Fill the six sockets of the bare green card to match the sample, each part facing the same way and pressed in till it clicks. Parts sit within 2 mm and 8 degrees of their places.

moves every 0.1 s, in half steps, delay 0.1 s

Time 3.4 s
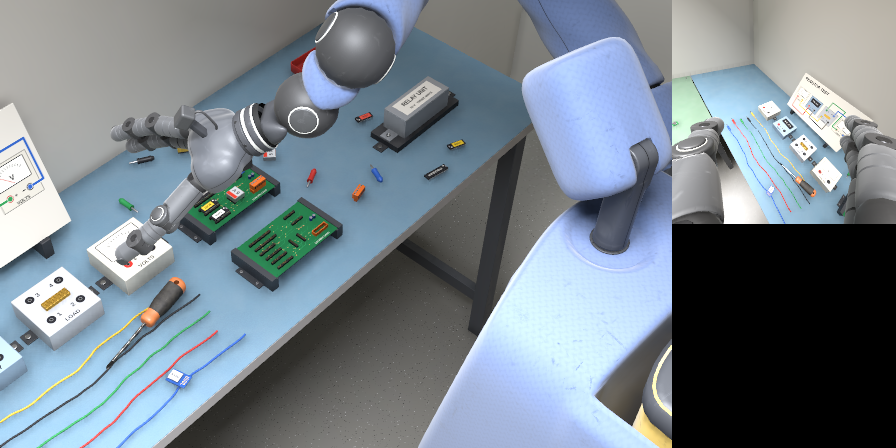C548 R437729471415553496488488598152t500408677i515590678m485590678e548662572

R501498496
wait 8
Rt500501500i500499500m500499500
R501496496t500509500i500491500m500491500
R501494496t500512500i500488500m500488500
Rt500511500i500489500m500489500
Rt500509499i500490499m500490499
R499498496t500507499i500489499m500489499
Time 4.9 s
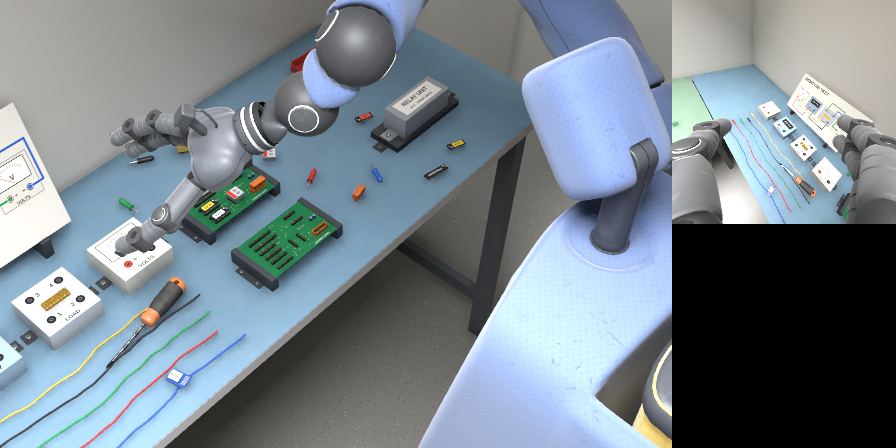C548 R437728471415553496488488598136t500420677i515578679m485578679e549662572

Rt500506500i500489500m500489500
Rt500506500i500488500m500488500
Rt500507500i500488500m500488500
R501498494t500508500i500488500m500488500
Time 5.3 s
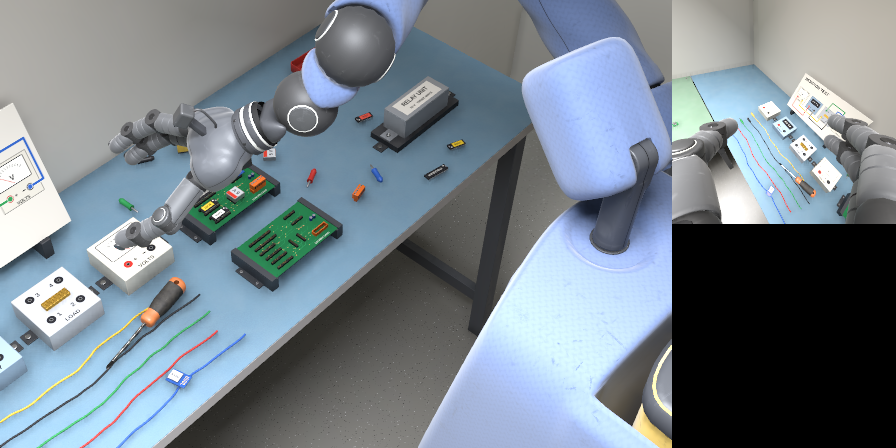C548 R437728471415553496488488598116t500428677i515566678m485566678e548662572

Rt500508500i500488500m500488500
R501498494t500509500i500488499m500488499
Rt500509500i500488494m500488494
Rt500509500i500488488m500488488
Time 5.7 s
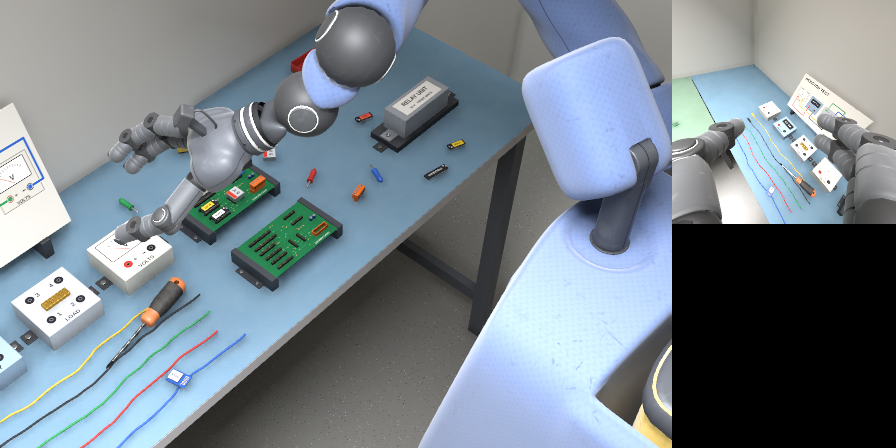C548 R437728471415553496488488598091t500437677i515551678m485551678e548662572

R501498496t500509500i500487484m500487484
Rt500510499i500489488m500489488
R501494496t500512492i500489493m500489493
R501484496t500512488i500491498m500491498e501490506
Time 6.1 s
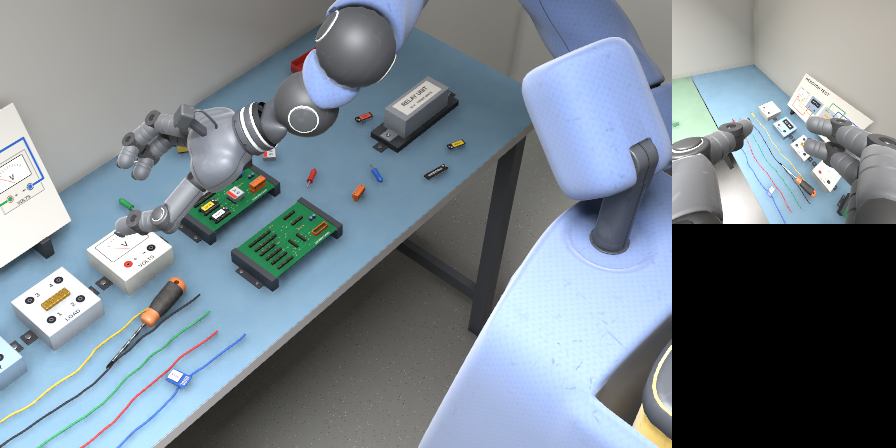C548 R437728471415553496488488598063t500449677i515534662m485534662e548662572

R501468496t500512484i500494499m500494499e499474506
R499454496t500511489i500496500m500496500e501462506
R499448496t500509494e503460504
R501446496t500507498i500499500m500499500e505460505
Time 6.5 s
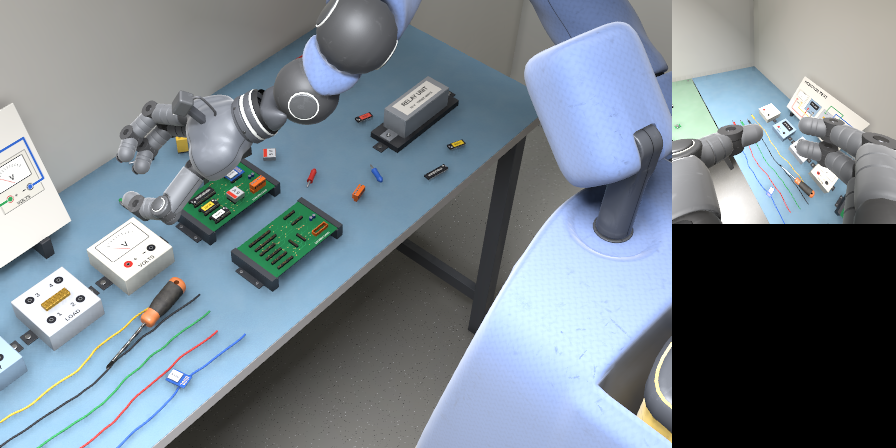C548 R437722471415553496488488598039t500465661i515526660m485526660e549656572

R501454496t500506500e503464506
R501458496t500495502i500498499m500498499e501466506
R501462496t500503500i500500499m500500499e499468506
R501472496i500501500m500501500e495472507
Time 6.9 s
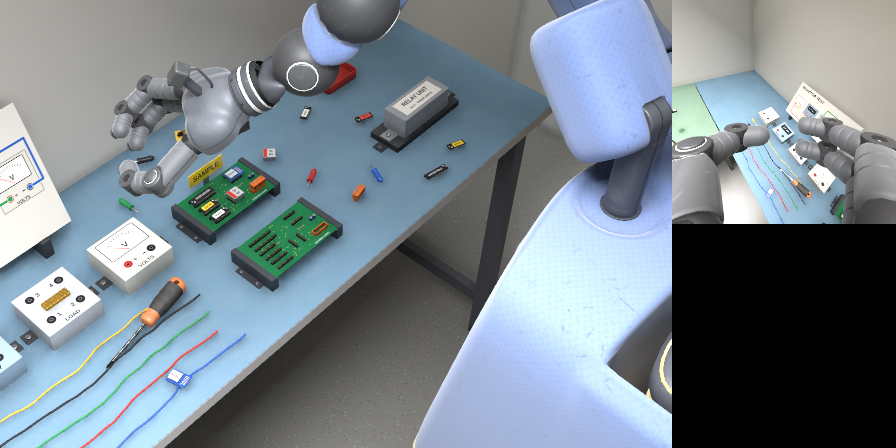C548 R437710471415553496488488598032t500469660i515524660m485524660e549644572

Ri500501501m500501501
Rt500502499
hold
hold
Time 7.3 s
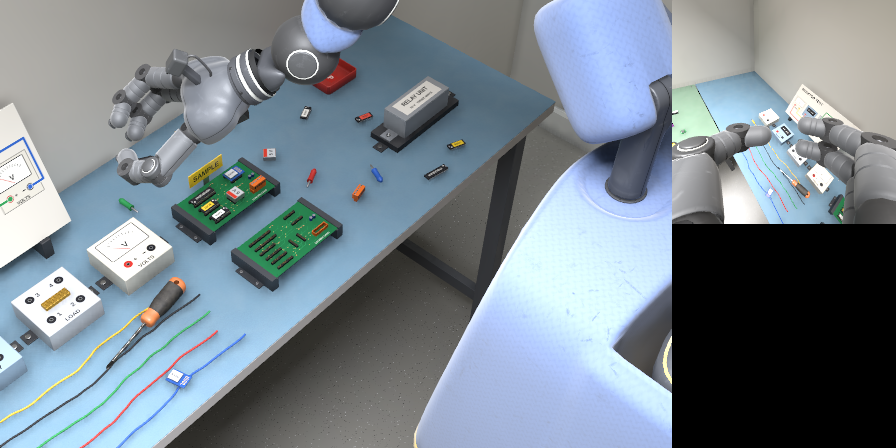C548 R437708471415553496488488598029t500474659i515525660m485525660e548642572

R501496496
B498500501
B489500507
B474501517
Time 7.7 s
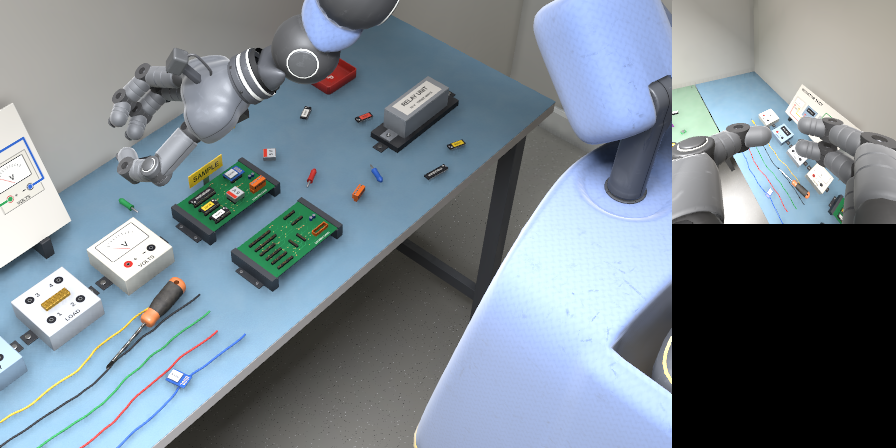C548 R437708471415553496488488598029t500474658i515525661m485525661e548642572

B462501524
B458501526
B465501522
B479501513
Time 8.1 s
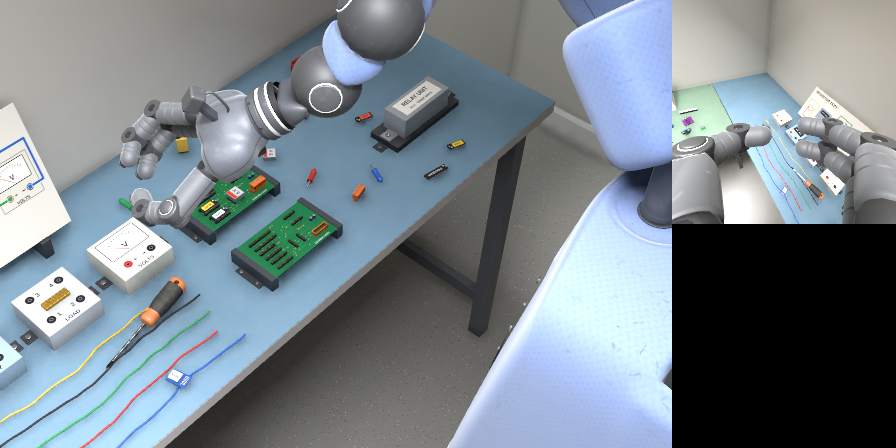C548 R445708450416553491481487597029t500474658i515525661m485525661e549641558

hold
hold
hold
hold
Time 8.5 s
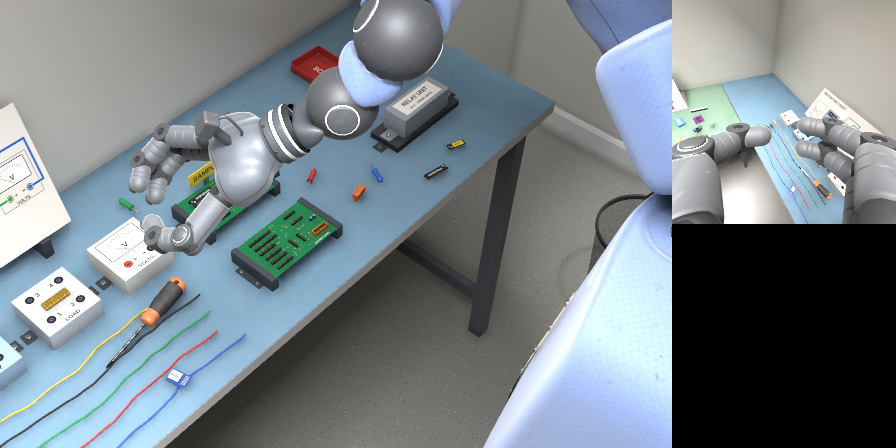C548 R447708444416553489480488597029t500474658i515525661m485525661e550643554

hold
hold
hold
hold
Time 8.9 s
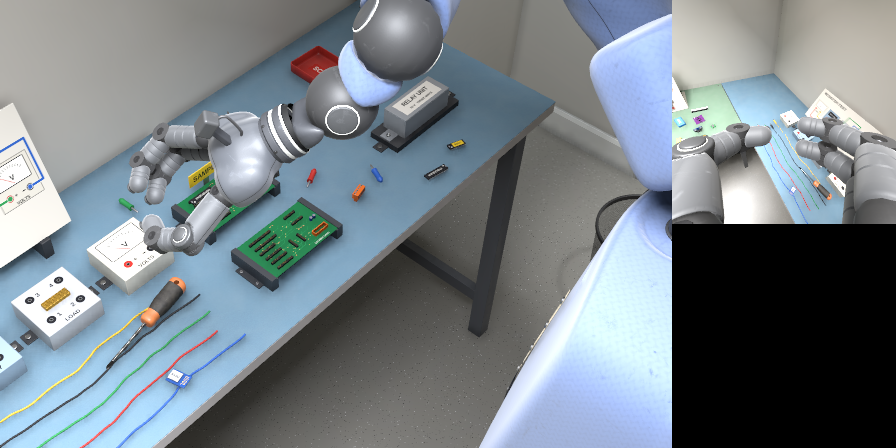C548 R448708443416553489479487597029t500474658i515525661m485525661e549642554

hold
R501502496t500499500i500501499m500501499
R503516494500500500500t500498500
R502532498498500498500i500501500m500501500
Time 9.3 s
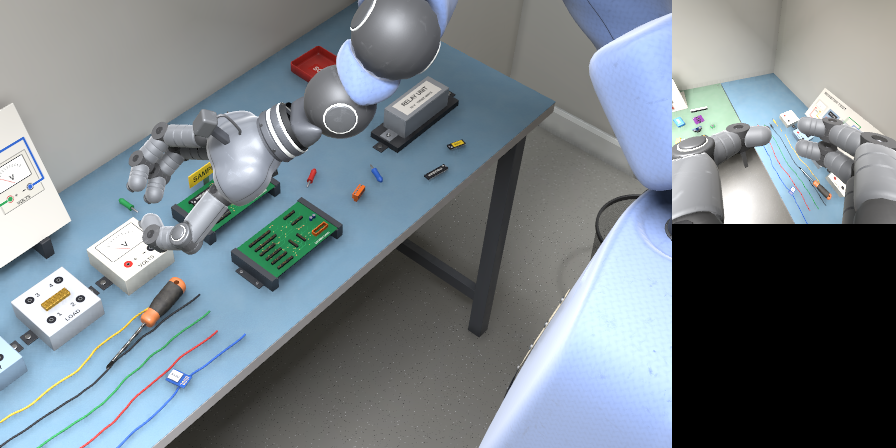C548 R447708444416553489480488597029t500474658i515525660m485525660e549642554

R501550508493500495500t500499500
R501564520487500492500
R503576539479498487500
R505582553472500484500e533622603
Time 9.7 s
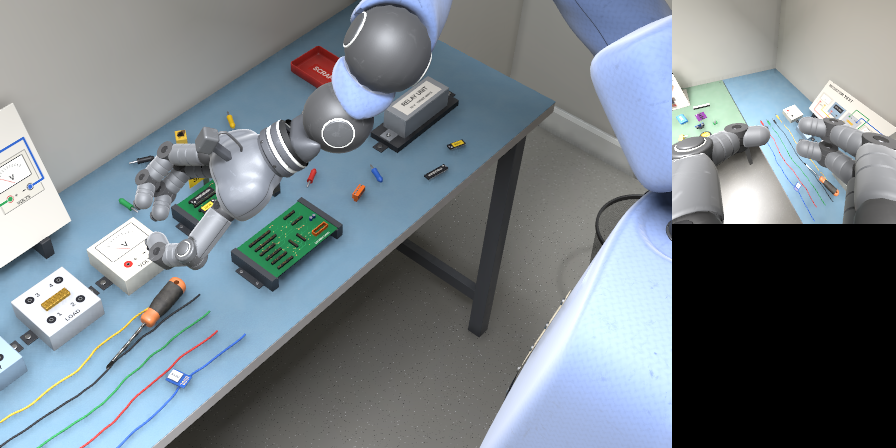C548 R448719446418555486479494598032t500472658i515526660m485526660e547651560

R507586568466502479500
R510586578465504477500
R511582586464506479500
R510578590466510479500
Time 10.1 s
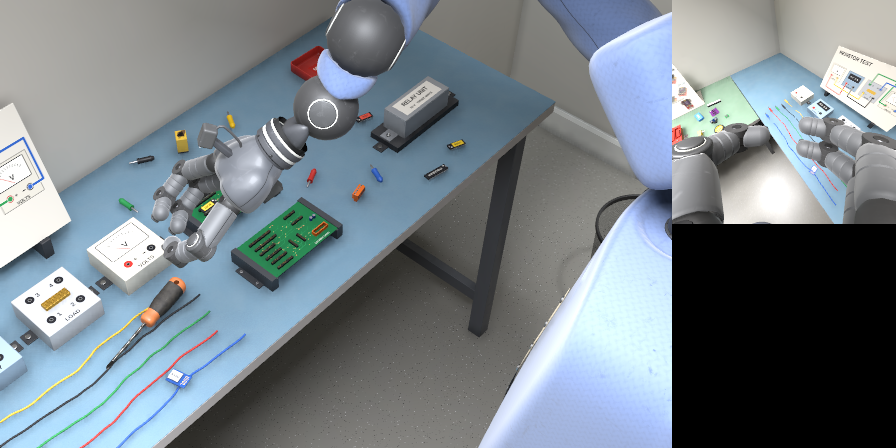C548 R449737460426562474482519596032t500472658i515526660m485526660e557678581

R510574594472514482500e590602566
R510570596476516483500e593584557
R511566598480520485500e589576546
R513562599481522489500e588570538
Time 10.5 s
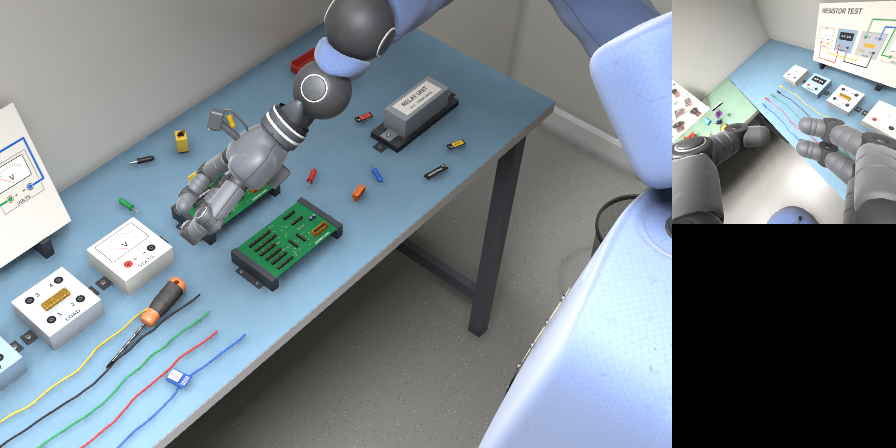C548 R452754481432565466495542591032t500472658i515526660m485526660e575700596

R515562601485524492500e587560531
R515560603489526494500e581552525
R513558603491530495500e578548520
R513554601490530497500e576550518
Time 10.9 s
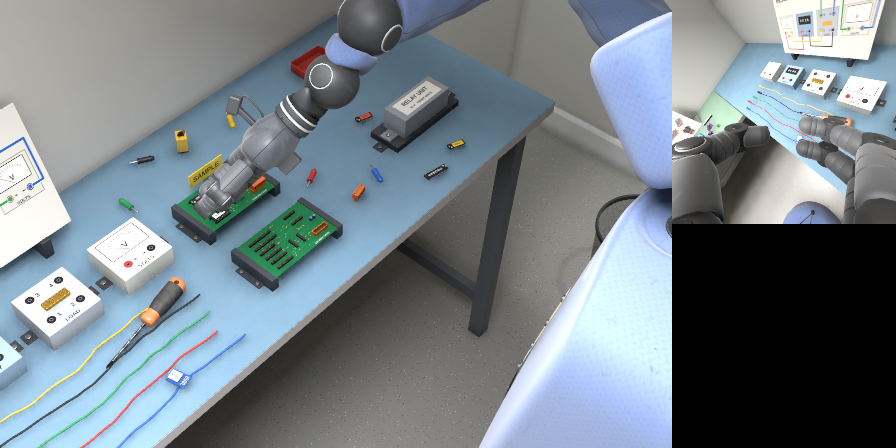C548 R455768504430566471514552584032t500472658i515526660m485526660e594713603

R513554601492530499500e577544514
R515552605492530499500
R517556605490530499500
R515552605490530499500
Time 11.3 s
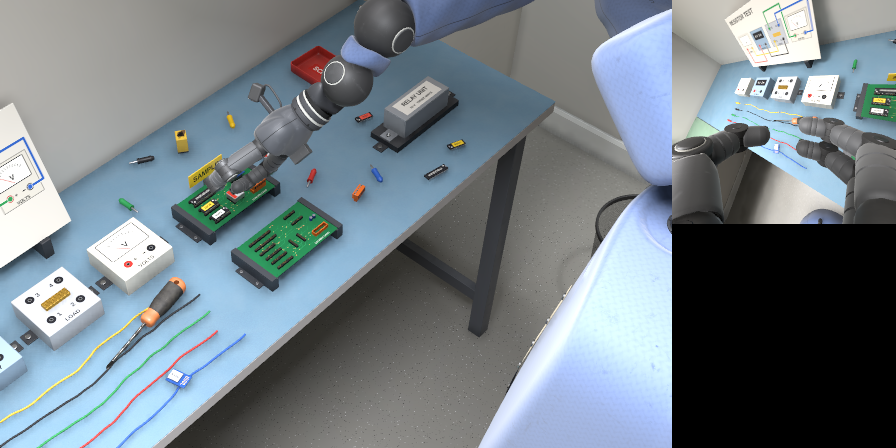C548 R458782530426565483535559573032t500472658i515526660m485526660e613724606

R515550605492530499500
R513548605492530499500
R513548605491530495500e540514499
R513548605492532487500
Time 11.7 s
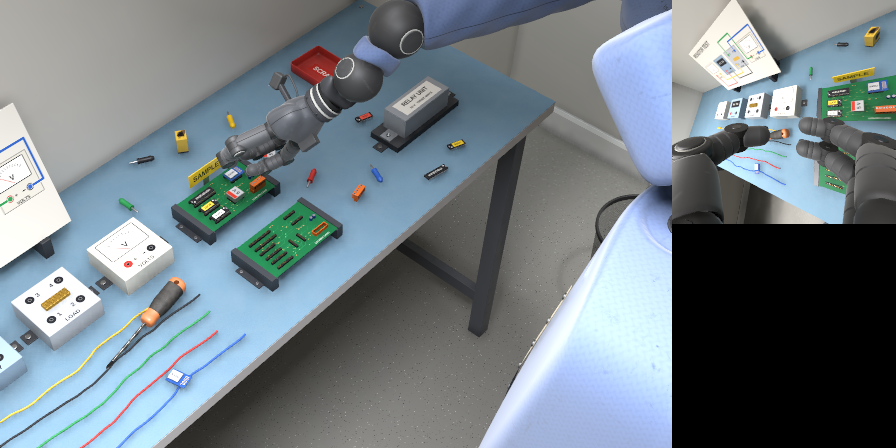C548 R461793554424565495550563559032t500472658i515526660m485526660e624730606

R511544604493532477500
R509542600492530471500
R508538594491528464500
R507534586491528459500
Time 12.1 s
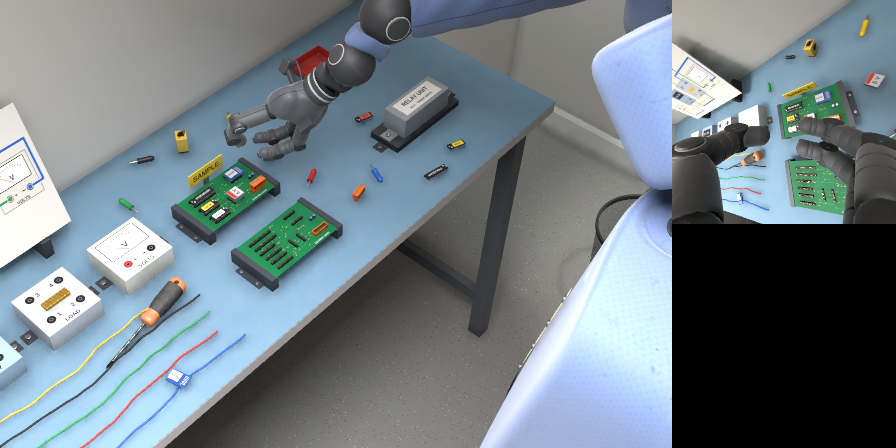C548 R463803575434575504569558543032t500472658i515526660m485526660e622728606

R504530577492526457500
R503528571492524457500e397464489
R504530565490522454500
R502526559490520454500
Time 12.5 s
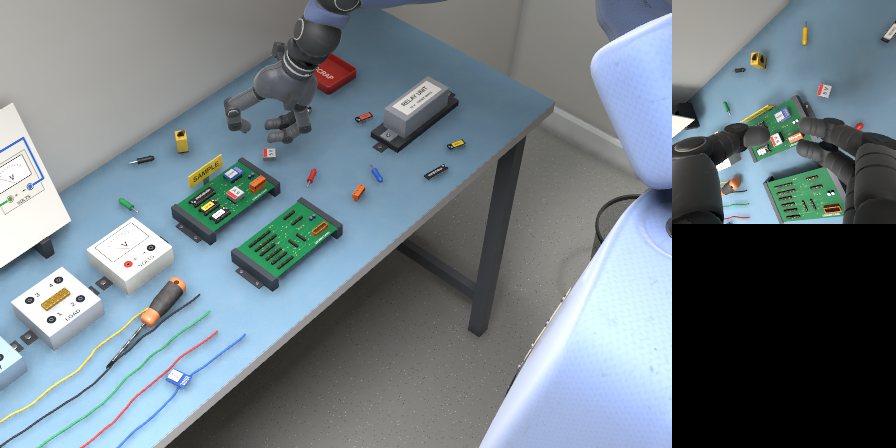C548 R465812593461592507590537524032t500472658i515526660m485526660e605722605

R502528549490516456500e371444465
R501524542491514461500e374432459
R500516530496512471500e398448463
R500514516499508480500e422468468
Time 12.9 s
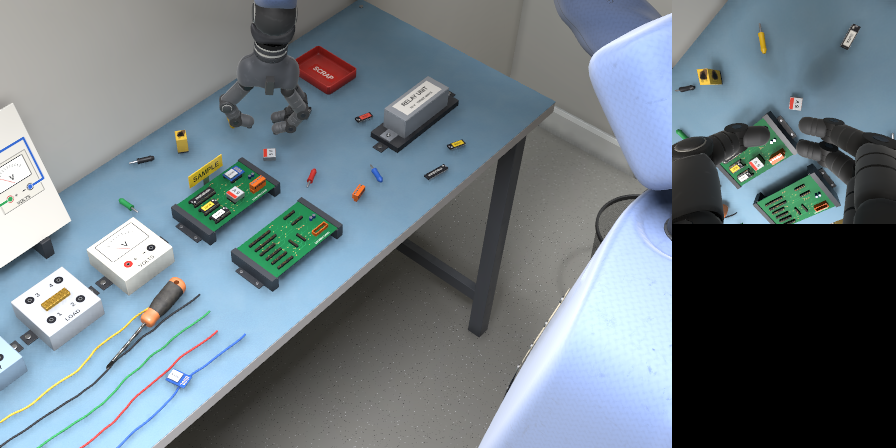C548 R466819605491600501599509510032t500472658i515526660m485526660e581712599

R501508506e452488480
R500500500501500496500
hold
hold
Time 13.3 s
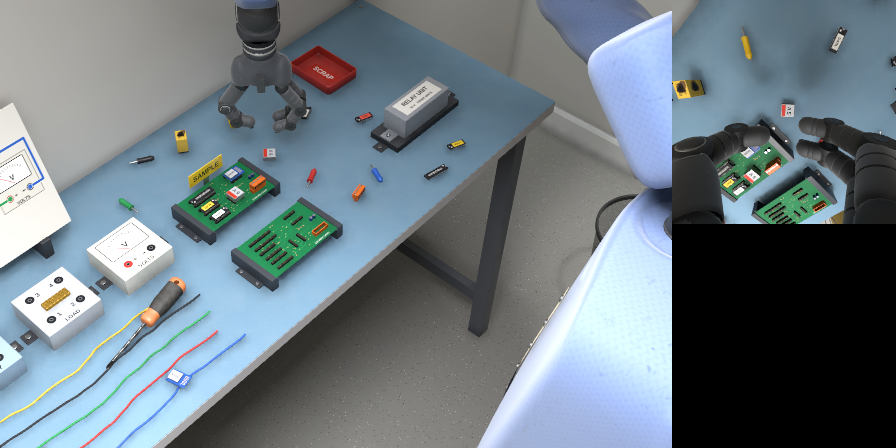C548 R467822608500600500600500507032t500472658i515526660m485526660e572707595

hold
hold
hold
R500496498
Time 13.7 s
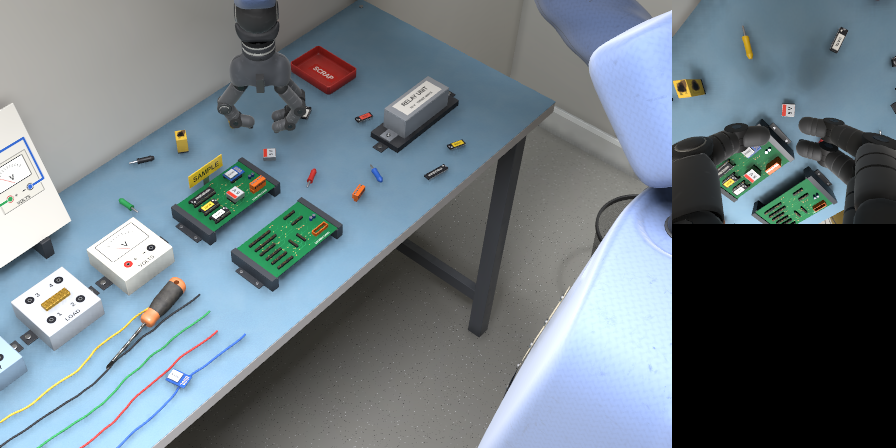C548 R467822607500600500600500507032t500472658i515526660m485526660e571707595

hold
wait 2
R504516501e492504497
R508538503e487500494
R511556506
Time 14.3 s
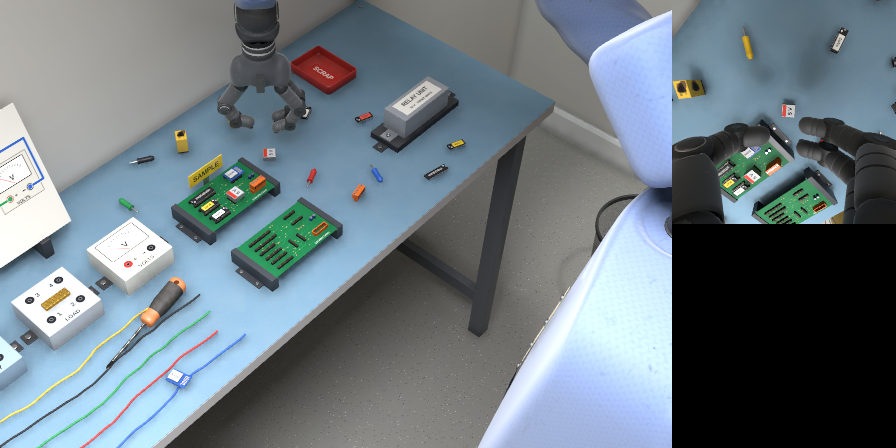C548 R467825608500600500600500507032t500472658i515526660m485526660e570706594

R513562508
R511564506
R506556501
R501542496
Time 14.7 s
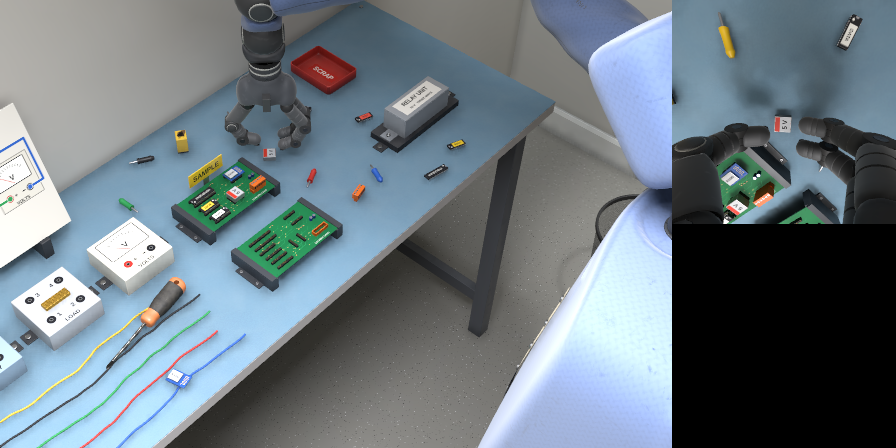C548 R469837610500600500600500507032t500472658i515526660m485526660e570712595

R501528496
R500514498
R500506498
R500504498
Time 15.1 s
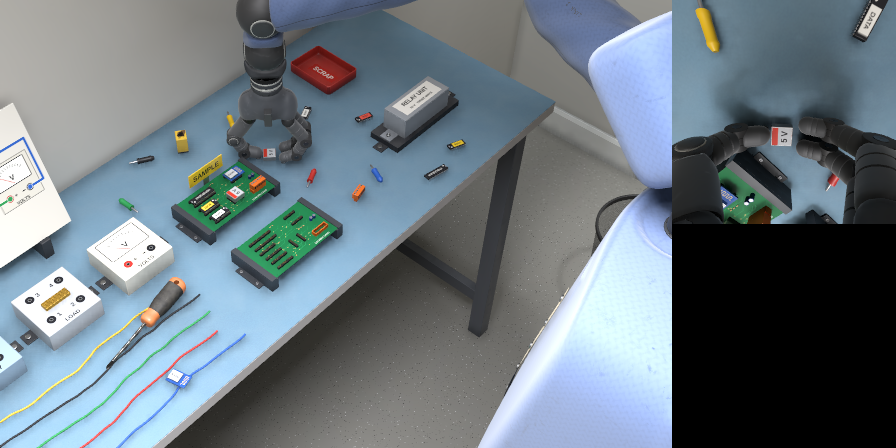C548 R469845610500600500600500507032t500472658i515526660m485526660e569716595

hold
hold
hold
hold
R499486496
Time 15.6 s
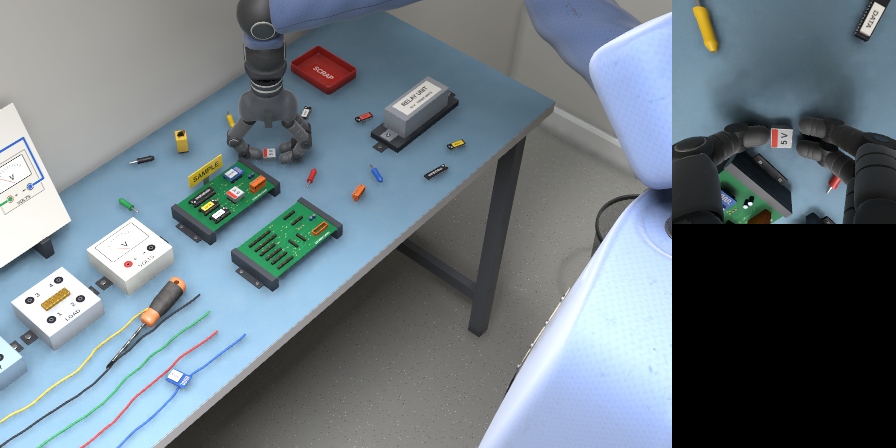C548 R469845610500600500600500507032t500472658i515526660m485526660e569717595

R499474496m500501500
R499478496
hold
R501496496
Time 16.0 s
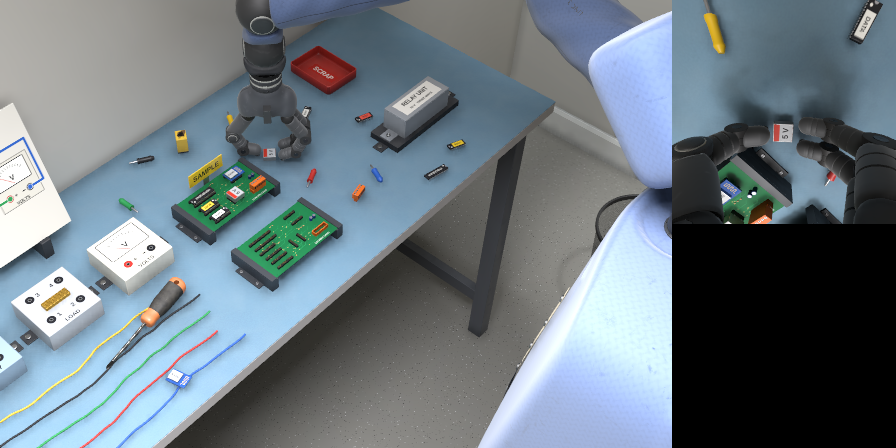C548 R469842610500600500600500507032t500472658i515526660m485527660e570715595

hold
Rt500504500i500496500m500496500
Rt500505500i500495500m500495500
Ri500495500m500495500
R500496498t500503500i500495500m500495500
Rt500502500i500495500m500495500
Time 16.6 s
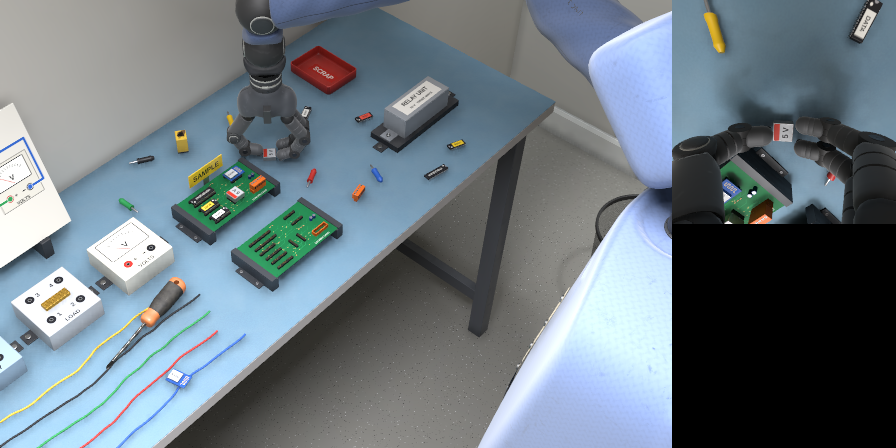C548 R469842609500600500600500507024t500476658i515522660m485523660e569715595

Rt500503500i500495500m500495500
Rt500503500i500495500m500495500
Rt500499500i500500499m500499500
Rt500502498i500497498m500498499
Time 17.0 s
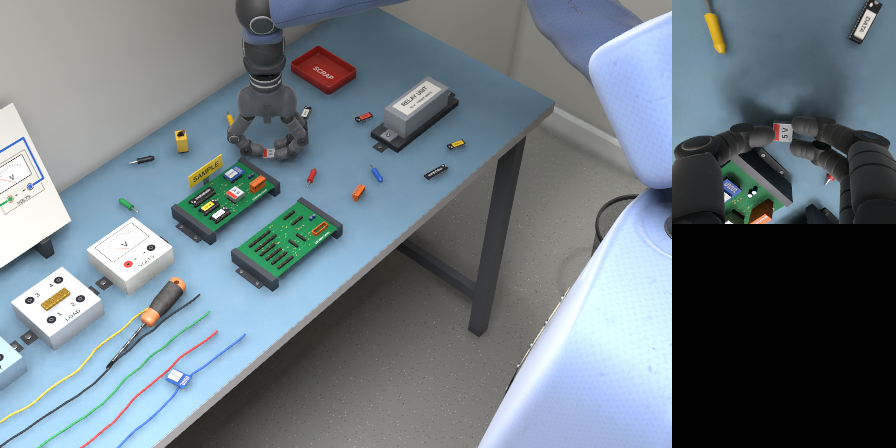C548 R469842610500600500600500507018t500478659i515518661m485518661e569715595

Rt500506496i500495497m500496497
Rt500509496i500493497m500494497
R501490496
R501482496t500510496i500492497m500493497
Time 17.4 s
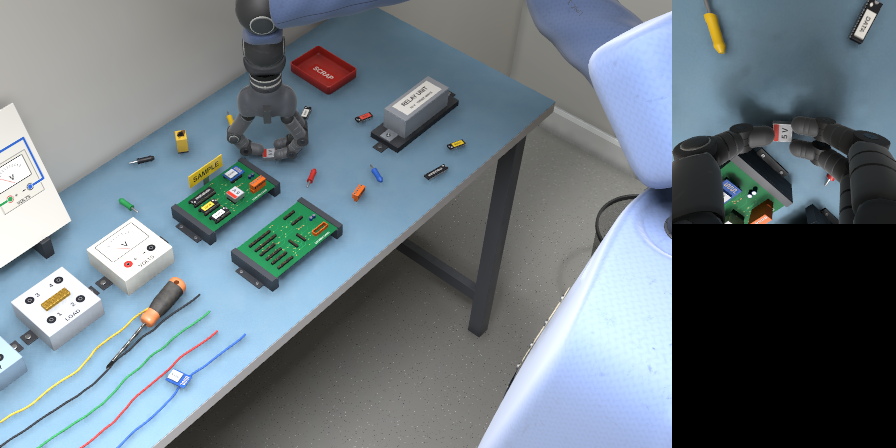C548 R469842609500600500600500507018t500477659i515518660m485518660e569715595

R500474498t500510495
R500470498
hold
R502492496
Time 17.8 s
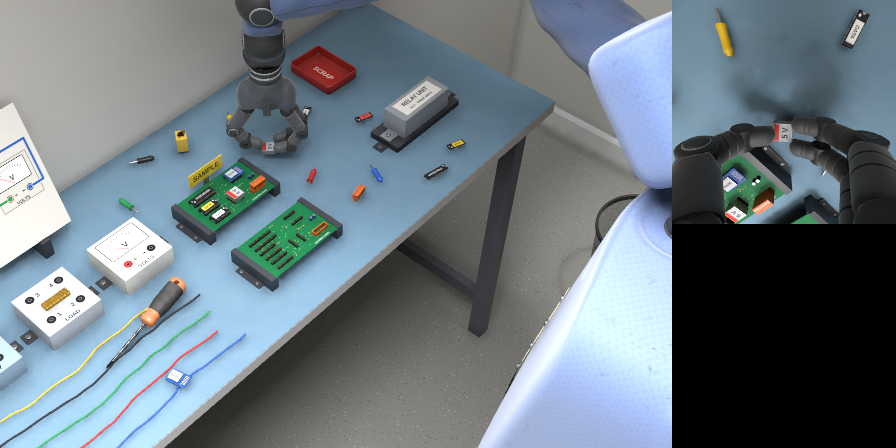C548 R469837610500600500600500507018t500478659i515518661m485518660e570712595

hold
R500496498
R501492496
R501478494501498504500
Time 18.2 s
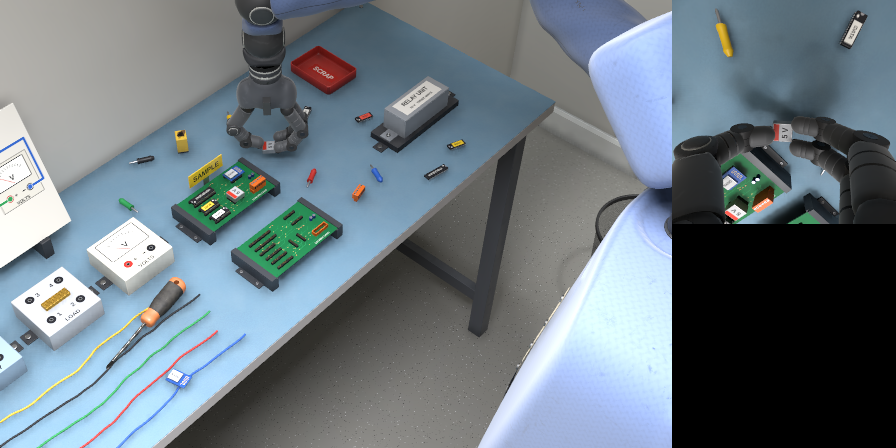C548 R469837610500600500600500507018t500478659i515518661m485518660e570712595

R503460492503498510500
R508448487507496523500e581480529
R511444477511492538500e620484538
R514450470514490546500
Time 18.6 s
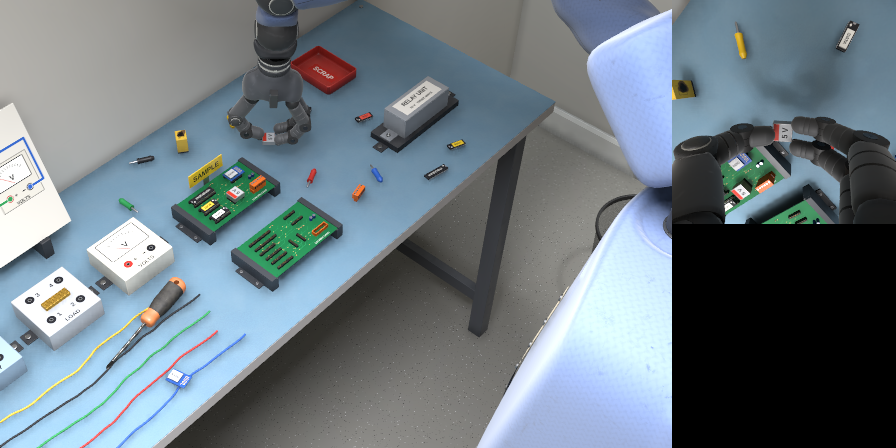C548 R469829608488599504599512510018t500478659i515518661m485518660e580708598

R515458466514490548500
R513464461512488548500
R514470457512486548500
R517472448514484548500
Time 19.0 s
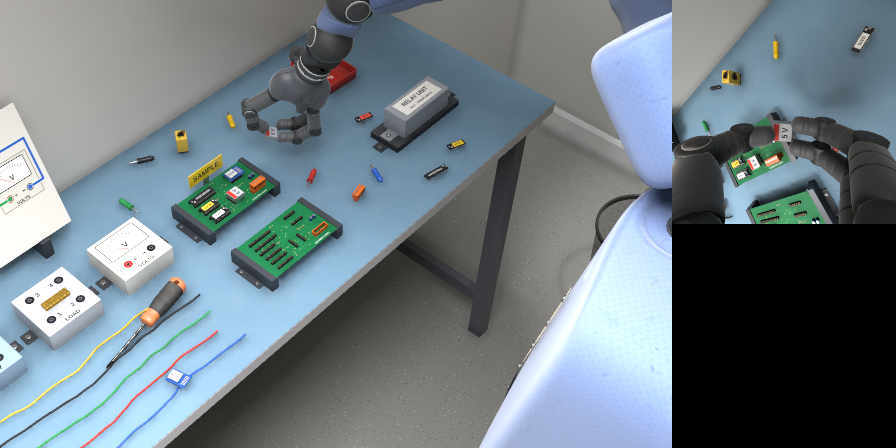C548 R471820601455588512588543521018t500478659i515518661m485518660e610710605

R520470436514480544500
R527470415514472530500e595530498
R530472393512464514500e555508499
R528484381512462502500e527498497
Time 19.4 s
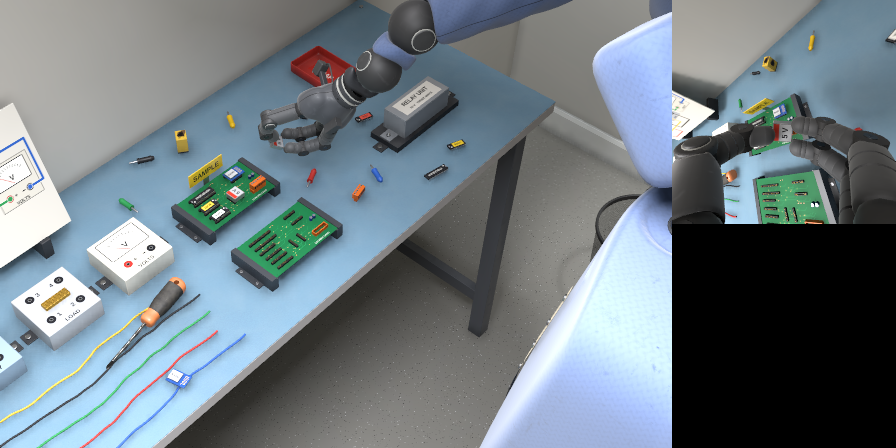C548 R476813586432573510570560540018t500478659i515518661m485518660e633717606

R526498380511462493500e498492500
R521508400507466477500e458470501
R514508423505472462500
R507514442506480452500
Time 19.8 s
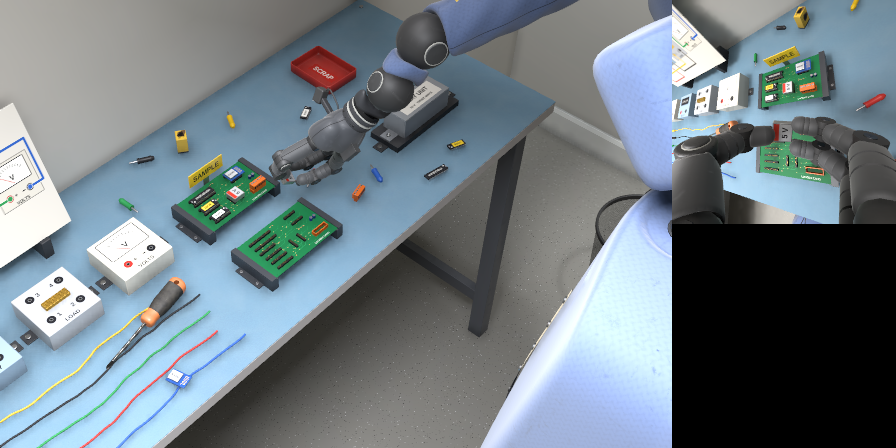C548 R482814561442581498563547562018t500478659i515518661m485518660e626710606

R504514454506484450500
R503516460507486448500
R502520466507488448500
R502526468507490448500
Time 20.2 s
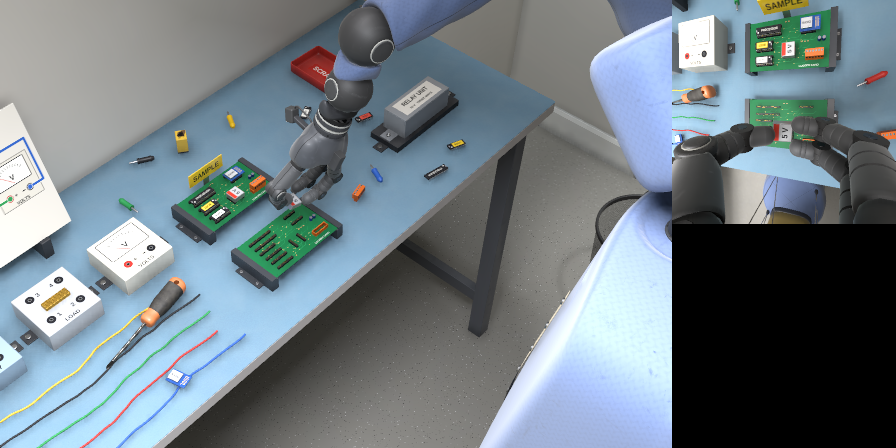C548 R483818554469595497567524570018t500478659i515518661m485518660e605701603

R502532472506492452500e349470452
R501532480507496465500e384488461
R500528488505498480500
R503518494501498490500
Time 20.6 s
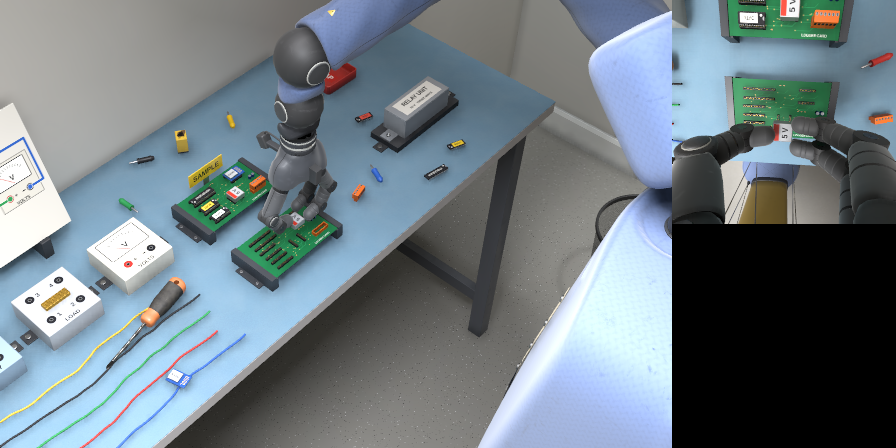C548 R484825549498600500567502574018t500478659i515518661m485518660e576695595

hold
hold
hold
hold
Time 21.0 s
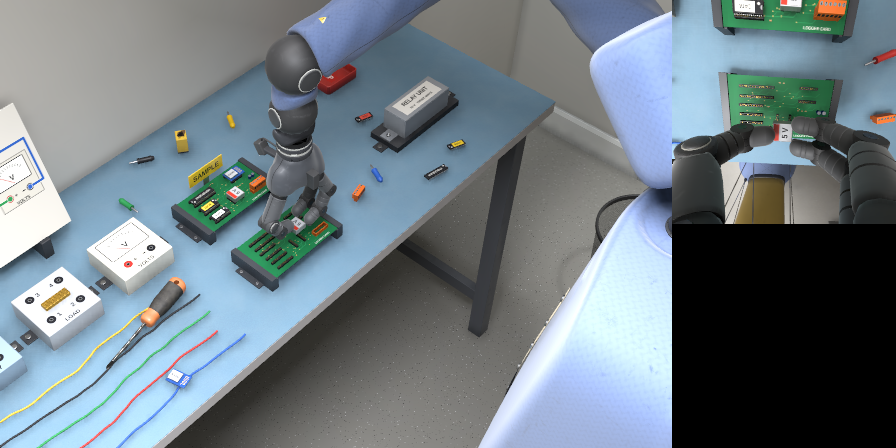C548 R485827549500600500567500575018t500478659i515518661m485518660e572696594

hold
hold
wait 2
R502512498
R504524499
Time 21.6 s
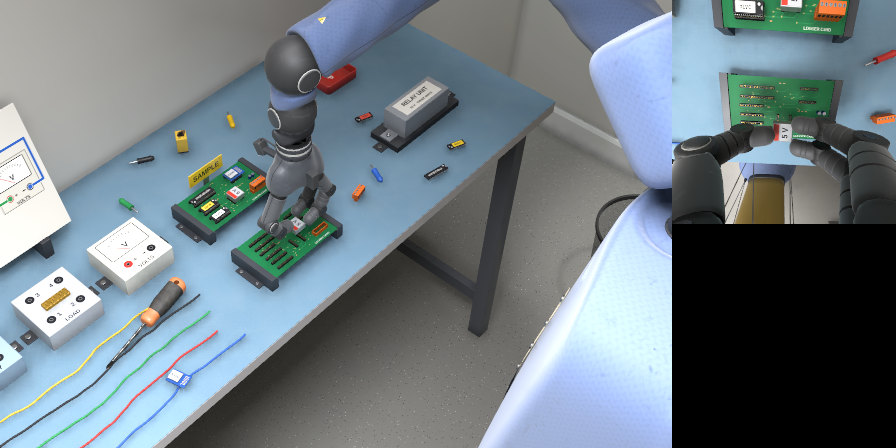C548 R484827549500600500567500575018t500478659i515518661m485518660e572696594

R504526499
R502518498
R501508496
hold
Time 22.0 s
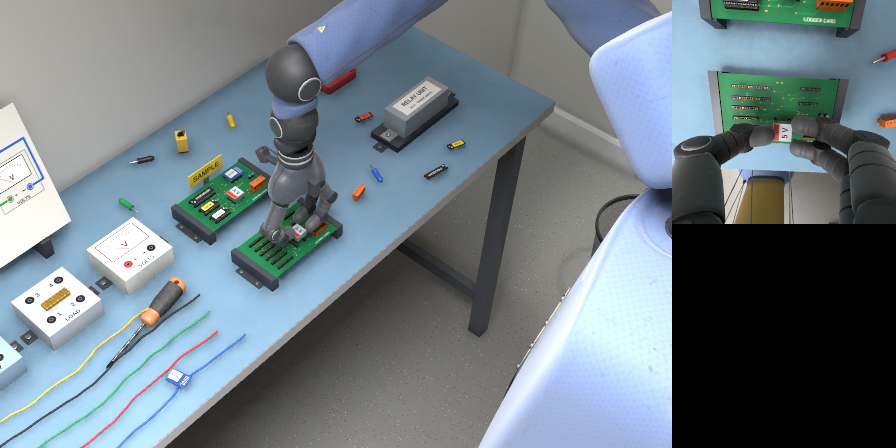C548 R485832549501600500567500575018t500478659i515518661m485518660e572699594

hold
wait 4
R500498498
R500502498
R500504498
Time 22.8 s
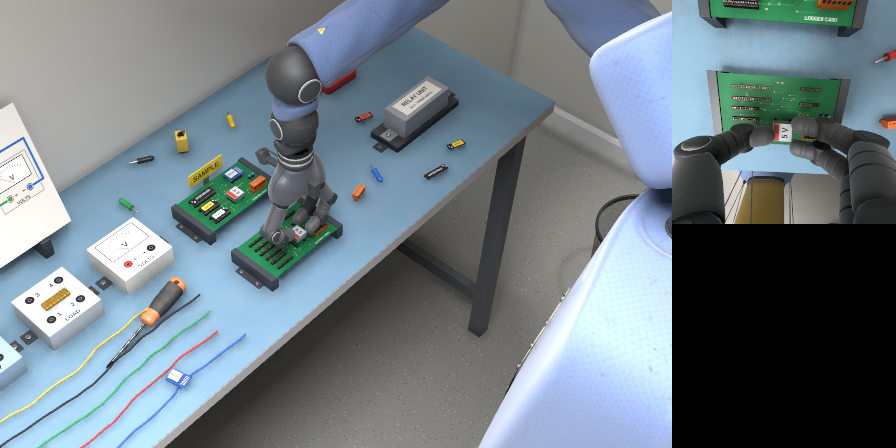C548 R485833549500600500567500575018t500478659i515518661m485518660e571700594

R499504496
R499502496
R500504498
R502504498
